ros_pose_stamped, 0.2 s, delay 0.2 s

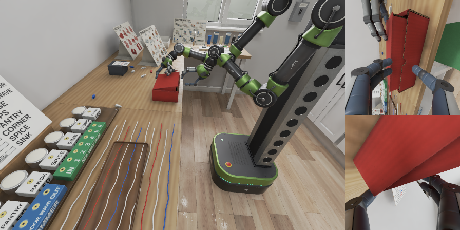R 711 -70 83, 18 91 -37, -79 36 49, 74, tips 0 -46 145, 12 45 147, -12 45 147. L 556 4 93, 85 0 -52, -52 0 -85, 41, tips 0 29 145, 12 -29 147, -12 -29 147. Base. Camera 581 891 506, 4 -79 -62, -100 -8 4
right_pose: {position: {x: 0.7105, y: -0.0696, z: 0.0833}, orientation: {x: -0.328, y: 0.760, z: 0.463, w: 0.318}}
right_gripper: {position: 0.0744}
right_thumb: {thumb_x: 0.0000, thumb_y: -0.0462, thumb_z: 0.1454}
right_index: {index_x: 0.0115, index_y: 0.0451, index_z: 0.1466}
right_middle: {middle_x: -0.0115, middle_y: 0.0455, middle_z: 0.1468}
left_pose: {position: {x: 0.5557, y: 0.0041, z: 0.0927}, orientation: {x: -0.618, y: 0.615, z: -0.347, w: 0.346}}
left_gripper: {position: 0.0410}
left_thumb: {thumb_x: 0.0000, thumb_y: 0.0290, thumb_z: 0.1453}
left_index: {index_x: 0.0115, index_y: -0.0294, index_z: 0.1466}
left_middle: {middle_x: -0.0115, middle_y: -0.0288, middle_z: 0.1467}
base: {forward: 0.0000, left: 0.0000, turn_left: 0.000}

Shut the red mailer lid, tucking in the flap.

right_pose: {position: {x: 0.7138, y: -0.0705, z: 0.0830}, orientation: {x: -0.317, y: 0.766, z: 0.467, w: 0.307}}
right_gripper: {position: 0.0737}
right_thumb: {thumb_x: 0.0000, thumb_y: -0.0472, thumb_z: 0.1454}
right_index: {index_x: 0.0115, index_y: 0.0433, index_z: 0.1465}
right_middle: {middle_x: -0.0115, middle_y: 0.0455, middle_z: 0.1467}
left_pose: {position: {x: 0.5848, y: 0.0031, z: 0.0832}, orientation: {x: -0.622, y: 0.620, z: -0.339, w: 0.338}}
left_gripper: {position: 0.0400}
left_thumb: {thumb_x: 0.0000, thumb_y: 0.0292, thumb_z: 0.1451}
left_index: {index_x: 0.0115, index_y: -0.0281, index_z: 0.1463}
left_middle: {middle_x: -0.0115, middle_y: -0.0281, middle_z: 0.1467}
